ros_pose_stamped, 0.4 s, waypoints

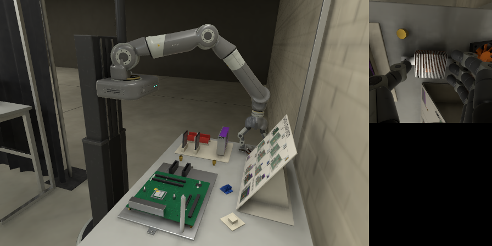R 687 221 44, -1 0 -100, 100 1 -1, 79, tips 0 -52 176, 30 50 178, 0 50 178, -30 50 178. Base. Camera 674 -950 566, -29 89 -34, 95 32 3
pose: {position: {x: 0.6866, y: 0.2208, z: 0.0436}, orientation: {x: -0.704, y: -0.710, z: 0.001, w: 0.003}}
gripper: {position: 0.0786}
thumb: {thumb_x: 0.0000, thumb_y: -0.0522, thumb_z: 0.1761}
index: {index_x: 0.0303, index_y: 0.0496, index_z: 0.1783}
middle: {middle_x: 0.0000, middle_y: 0.0497, middle_z: 0.1780}
ring: {ring_x: -0.0303, ring_y: 0.0496, ring_z: 0.1783}
base: {forward: 0.0000, left: 0.0000, turn_left: 0.000}

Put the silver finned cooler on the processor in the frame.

pose: {position: {x: 0.6864, y: 0.2210, z: 0.0393}, orientation: {x: -0.704, y: -0.710, z: 0.000, w: 0.002}}
gripper: {position: 0.0740}
thumb: {thumb_x: 0.0000, thumb_y: -0.0501, thumb_z: 0.1758}
index: {index_x: 0.0303, index_y: 0.0486, index_z: 0.1783}
middle: {middle_x: 0.0000, middle_y: 0.0485, middle_z: 0.1780}
ring: {ring_x: -0.0303, ring_y: 0.0482, ring_z: 0.1783}
